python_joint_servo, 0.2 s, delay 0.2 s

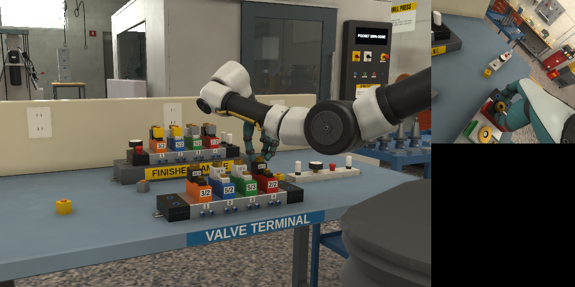R joints 57 -6 48 -42 -109 92, 603 -277 116, 0 0 -100, -16 -99 0, 27, tips 15 26 124, 24 68 126, 6 69 125, -10 42 56, -22 42 51. Torso joints 354. Base. Camera -49 490 323, 72 -67 -17, -68 -73 0
arm.servo_j([0.999, -0.110, 0.841, -0.731, -1.897, 1.613])
arm.gripper.move(0.027)
arm.move_thumb(0.015, 0.026, 0.124)
arm.move_index(0.024, 0.068, 0.126)
arm.move_middle(0.006, 0.069, 0.125)
arm.move_ring(-0.010, 0.042, 0.056)
arm.move_little(-0.022, 0.042, 0.051)
torso.move(0.354)
base.move(0.000, 0.000, 0.000)

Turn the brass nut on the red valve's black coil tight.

arm.servo_j([0.755, -0.086, 1.342, -0.597, -1.647, 0.810])
arm.gripper.move(0.028)
arm.move_index(0.024, 0.069, 0.126)
arm.move_middle(0.006, 0.068, 0.125)
arm.move_ring(-0.010, 0.040, 0.063)
arm.move_little(-0.021, 0.039, 0.056)
